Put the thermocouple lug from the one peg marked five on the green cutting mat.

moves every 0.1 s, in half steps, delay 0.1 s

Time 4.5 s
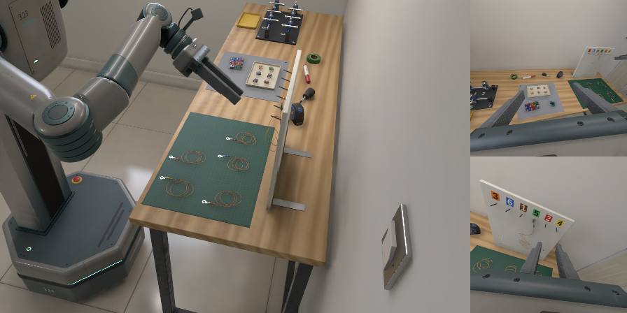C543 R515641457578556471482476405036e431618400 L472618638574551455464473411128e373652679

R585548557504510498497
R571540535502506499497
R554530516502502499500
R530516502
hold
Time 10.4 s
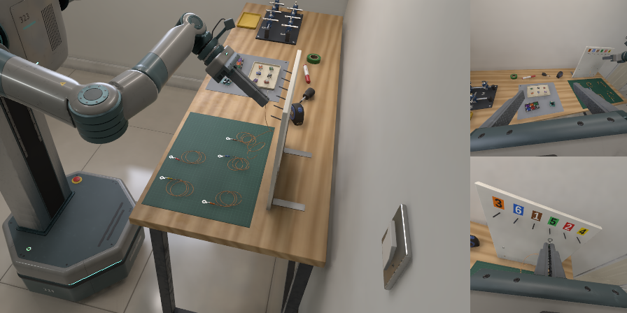C543 R530648465577556470478479405003e438621411 L472618638574551455464473411128e373652680

hold
hold
hold
hold
hold
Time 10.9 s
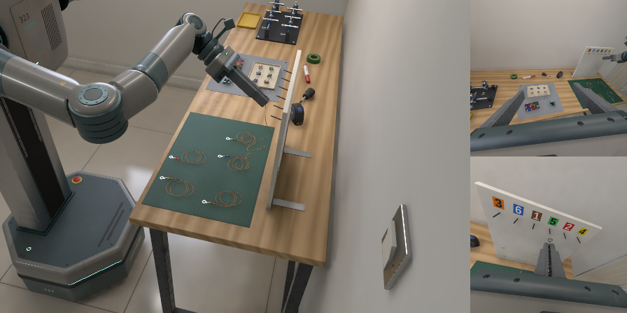C543 R530648465577556470478479405003e438621411 L472618638574551455464473411128e373652680

hold
hold
hold
hold
hold
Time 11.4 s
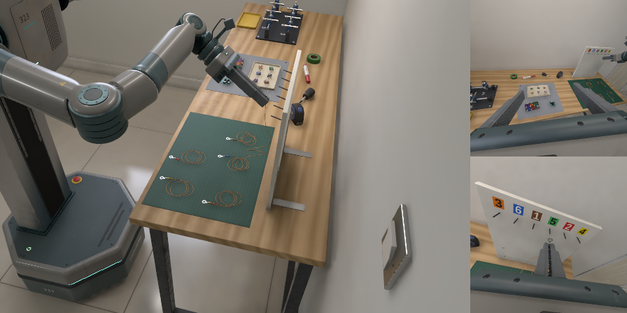C543 R530648465577556470478479405003e438621411 L472618638574551455464473411128e373652680

hold
hold
hold
hold
hold
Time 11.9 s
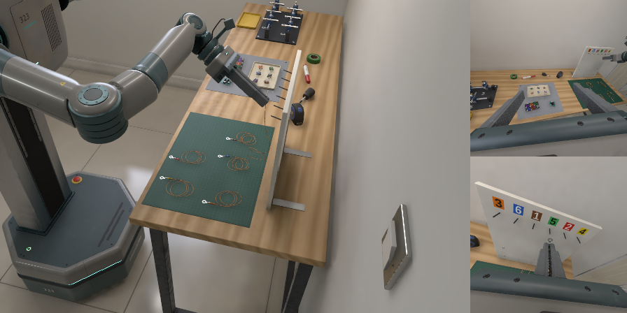C543 R530648465577556470478479405003e438621411 L472618638574551455464473411128e373652680

hold
hold
hold
R483498511
R469498526501498502500
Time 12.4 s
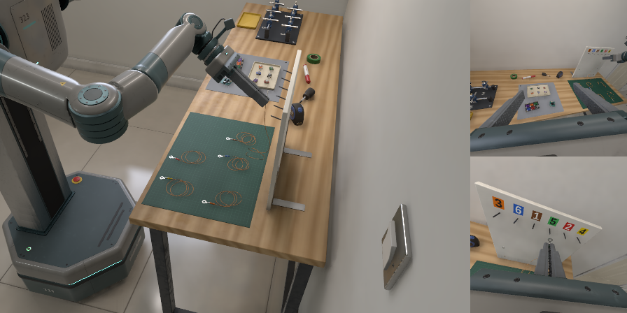C543 R530648465577556470478479405003e438621411 L472618638574551455464473411128e373652680

R446498552504496503500e509480516
R428498568505494504500e511464517
R412500586508492507500e513450525 Le502498499
R402506593509490509500e514450531
R399508600510488510500e515450533
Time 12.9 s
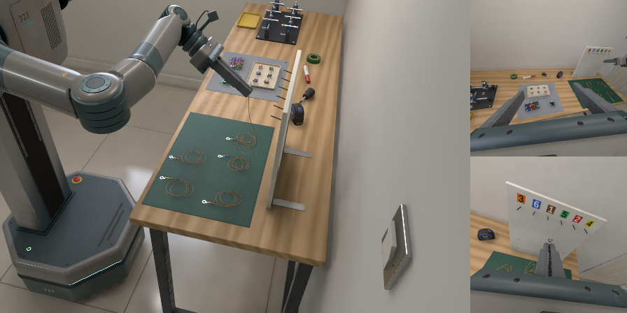C543 R515648480577559476483482403003e440614415 L472618638574551455464473411128e373652680

R398514598511486512500e516456542
R396520599512486514500e517476541
R398528598512486514500e518482547
R399536600514484513500e518486551
R403548595513484511500e518498551
